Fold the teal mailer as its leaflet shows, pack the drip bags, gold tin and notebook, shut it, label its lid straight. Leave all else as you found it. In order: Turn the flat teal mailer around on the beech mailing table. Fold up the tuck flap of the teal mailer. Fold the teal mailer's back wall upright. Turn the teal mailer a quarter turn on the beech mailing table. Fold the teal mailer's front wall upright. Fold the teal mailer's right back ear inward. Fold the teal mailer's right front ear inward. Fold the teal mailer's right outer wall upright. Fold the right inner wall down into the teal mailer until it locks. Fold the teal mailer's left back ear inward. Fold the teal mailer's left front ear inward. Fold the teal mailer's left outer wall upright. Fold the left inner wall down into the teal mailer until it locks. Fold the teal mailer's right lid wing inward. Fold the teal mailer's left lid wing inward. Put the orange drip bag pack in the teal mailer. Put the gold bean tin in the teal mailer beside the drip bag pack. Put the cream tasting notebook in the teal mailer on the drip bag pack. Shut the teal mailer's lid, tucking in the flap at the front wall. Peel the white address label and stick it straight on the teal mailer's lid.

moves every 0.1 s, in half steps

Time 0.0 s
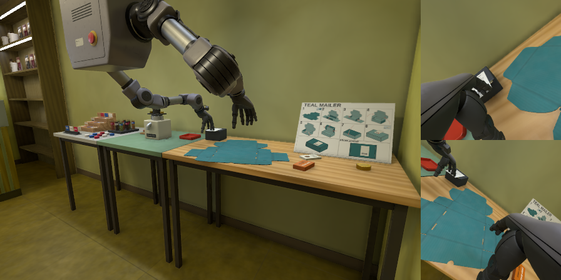C512 R532539495500600500554500584096t515488623i526605624m505606625r484606622l460602603e503490393 L493562601500600500446500416096t515512623i526395624m505394625r484394622l460398603e411509535

hold
B502498495
B509492482
B517484465
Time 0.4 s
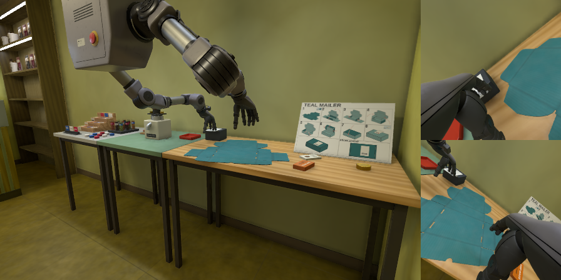C512 R535539492500600500557500582096t515488623i526605624m505606625r484606622l460602603e503491392 L499562599500600500443500418096t515512623i526395624m505394625r484394622l460398603e414509535

B525477449
B530471438
B532469432
B532468430
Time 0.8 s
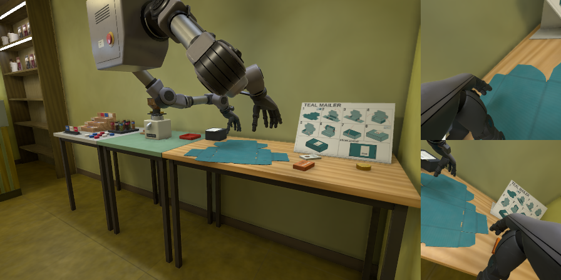C512 R554538471500600500571500570096t515488623i526605624m505606625r484606622l460602603e505490379 L539562583500600500429500430096t515512623i526395624m505394625r484394622l460398603e441509536

B530470435
B526474445
B520481458
B512489474
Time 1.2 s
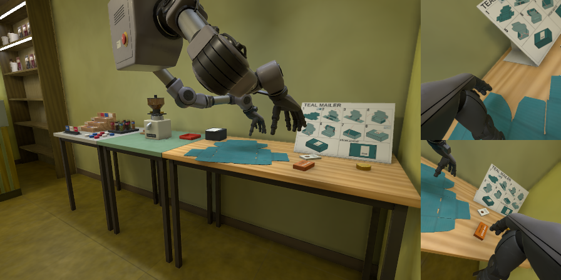C512 R567538451500600500581500559096t515488623i526605624m505606625r484606622l460602603e504490367 L569562564500600500419500441096t515512623i526395624m505394625r484394622l460398603e467508532

hold
hold
hold
hold
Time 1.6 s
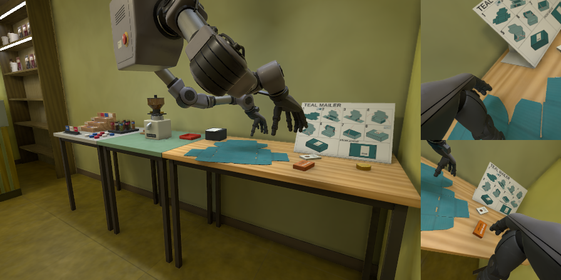C512 R566539450500600500581500559096t515488623i526605624m505606625r484606622l460602603e503490366 L569562563500600500419500441096t515512623i526395624m505394625r484394622l460398603e469509531

hold
hold
hold
Lt511493502i501495498m500498500
Lt543468499i502485493m500490498r499495498l500499499
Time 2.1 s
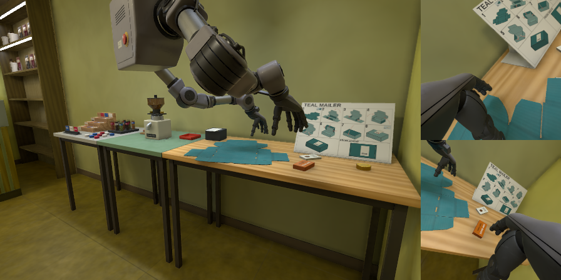C512 R567539450500600500581500559096t515488623i526605624m505606625r484606622l460602603e503490366 L569562563500600500419500441096t517511623i526394624m505393625r484394622l460398603e469509531

Lt560437483i503470481m500476494r499485495l499494496
Lt547414463i503470479m500461482r497472485l497486489
Lt503412452i503475478m500465480r497470480l496483486
Lt484442466i501489488m500482488r498479484l497485486
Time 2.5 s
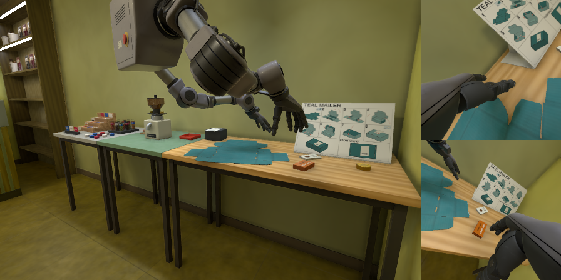C512 R567539450500600500581500559096t515488623i526605624m505606625r484606622l460602603e503490366 L569562563500600500419500441053t580427592i530361603m505356611r481368609l458389597e469509531

Lt482474485i500497496m500492493r499493494l498491491
Lt490494498i500504504m500501501
Lt494504508i499511510m500534519r502516511l500499498
Lt488511514i497523518m500590510r507568516l507533515
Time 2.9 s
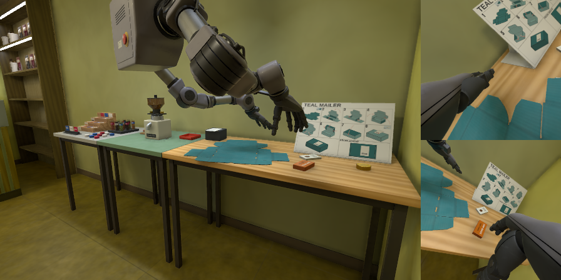C512 R567539450500600500581500559096t515488623i526605624m505606625r484606622l460602603e503490366 L569562563500600500419500441027t559401578i530362602m505356611r481363605l457382590e469509531

Lt480518516i497526518m500605467r509599482l515573501
Lt477515510i498520512m500574440r507584450l516578469
Lt484509504r502540444l510550452
Lt493505502i499505502
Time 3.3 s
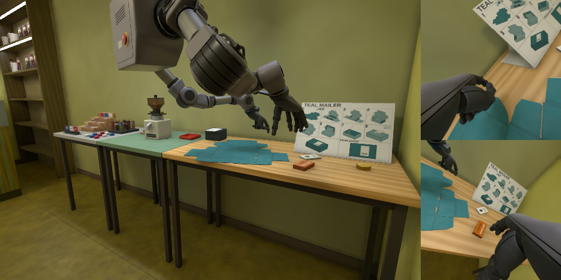C512 R567539450500600500581500559096t515488623i526605624m505606625r484606622l460602603e503490366 L569562563500600500419500441000t536418593i527388620m505460570r489464571l473464571e469509531

Lt497504503m500499494
Lr500499495l500500495
Rt511507502i501505498m500502500 Lt498502501l500499496
Rt543533499i502515493m500510498r499506498l500501499 Lt499501499r500499497
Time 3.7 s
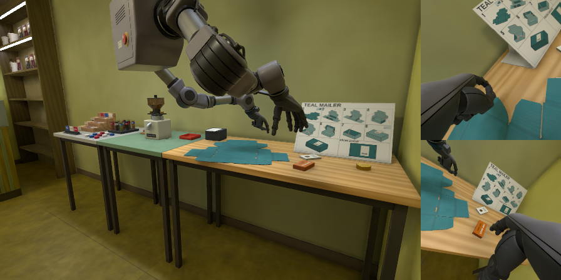C512 R567539450500600500581500559096t517489623i526606624m505607625r484606622l460602603e503490366 L569562563500600500419500441000t533421596i526390621m505459564r489463560l473465556e469509531

Rt560563483i503530481m500524494r499515495l499506496
Rt547586463i503530479m500539482r497528485l497514489
Rt503588452i503525478m500535480r497530480l496517486
Rt484558466i501511488m500518488l497515486
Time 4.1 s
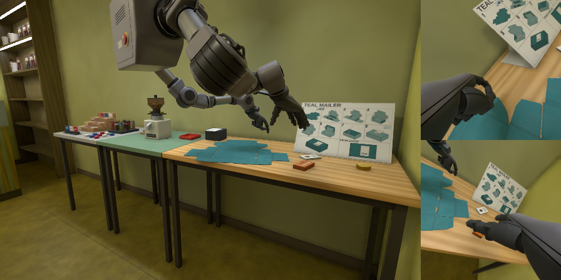C512 R567539450500600500581500559053t580573592i530639603m505644611r481632609l458611597e503490366 L569562563500600500419500441000t533422594i526390621m505459564r489463559l473464554e469509531

Rt482526485i500503496m500508492r499507494l498509491
Rt489507498i500496504m500498501r500499501
Rt493496507i499490510m500461520r502479515l500501498
Rt488489514i497477518m500408508r506433517l507467515
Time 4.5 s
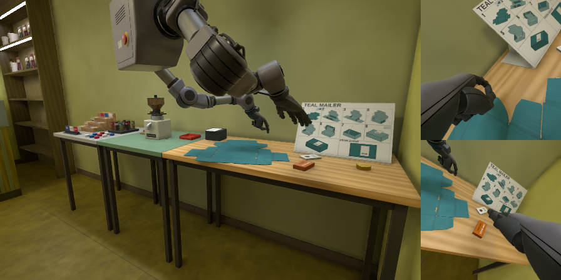C512 R567539450500600500581500559026t559600578i530639602m505642611r481636606l457618590e503490366 L569562563500600500419500441000t533422594i526390621m505459564r489463559l473464554e469509531

Rt481482516i497475518m500396464r508402483l515427501
Rt479484512i498480512m500429443r506420447l516422469
Rt483489505i499489506r502461440l510450452
Rt491494502i499494502
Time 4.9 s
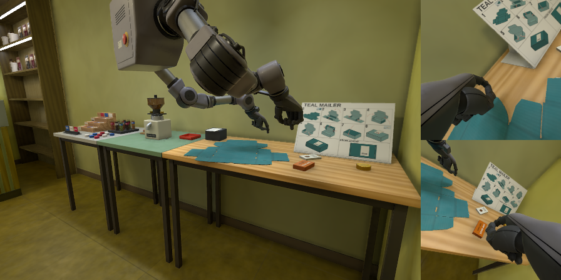C512 R567539450500600500581500559000t537582594i527613620m505539572r489537570l473536571e503490366 L569562563500600500419500441000t533422594i526390621m505459564r489463559l473464554e469509531

Rt497496502m500500493
Rt499497502m500501495r500501497l500500495 L500500502
R515510495499500498500t499499501l500501496 L493504519505494497500
R535526492t499500499 L485510544512488495500
